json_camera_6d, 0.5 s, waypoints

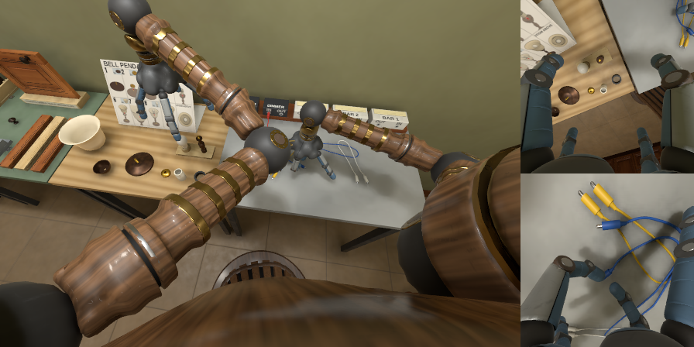R 174 -46 899, 3 50 86, 55 -73 40, 19, tips 0 -19 163, 146 0 158, 0 19 163, -144 0 159. L -277 -211 695, 0 48 88, 98 -16 9, 195, tips 0 110 179, 110 0 179, 0 -110 179, -110 0 179. Base. Camera 798, 0 -47 -88
{"right": {"position": [0.174, -0.046, 0.899], "rotation": [-0.836, -0.460, 0.298, 0.547, -0.733, 0.405], "gripper": 0.019, "thumb": [0.000, -0.019, 0.163], "index": [0.146, 0.000, 0.158], "middle": [0.000, 0.019, 0.163], "ring": [-0.144, 0.000, 0.159]}, "left": {"position": [-0.277, -0.211, 0.695], "rotation": [-0.179, -0.865, 0.469, 0.984, -0.157, 0.085], "gripper": 0.195, "thumb": [0.000, 0.110, 0.179], "index": [0.110, 0.000, 0.179], "middle": [0.000, -0.110, 0.179], "ring": [-0.110, 0.000, 0.179]}, "base": [0.000, 0.000, 0.000]}

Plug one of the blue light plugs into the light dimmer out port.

{"right": {"position": [0.164, -0.039, 0.926], "rotation": [-0.837, -0.463, 0.291, 0.547, -0.735, 0.401], "gripper": 0.019, "thumb": [0.000, -0.020, 0.163], "index": [0.146, 0.000, 0.158], "middle": [0.000, 0.020, 0.163], "ring": [-0.146, 0.000, 0.157]}, "left": {"position": [-0.276, -0.210, 0.694], "rotation": [-0.178, -0.865, 0.469, 0.984, -0.157, 0.085], "gripper": 0.195, "thumb": [0.000, 0.110, 0.179], "index": [0.110, 0.000, 0.179], "middle": [0.000, -0.110, 0.179], "ring": [-0.110, 0.000, 0.179]}, "base": [0.000, 0.000, 0.000]}
